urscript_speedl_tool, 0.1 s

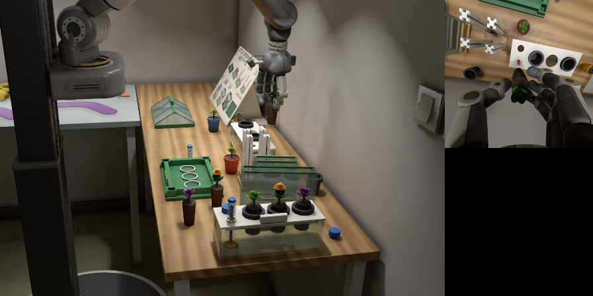R 177 484 1597, -2 100 5, -32 -6 95, 33, tips 0 -28 175, 30 24 177, 0 29 178, -30 26 177. Base. Camera 734, 1 38 93, 100 -2 0

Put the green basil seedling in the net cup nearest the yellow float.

speedl(in_tool([0.024, 0.085, 0.020, 0.01, 0.09, -1.06]), a=5)
rq_move(224)
set_thumb([0.000, 0.000, 0.000])
set_index([0.000, 0.000, 0.000])
set_middle([0.000, 0.000, 0.000])
set_ring([0.000, 0.000, 0.000])
set_base([0.000, 0.000, 0.00])
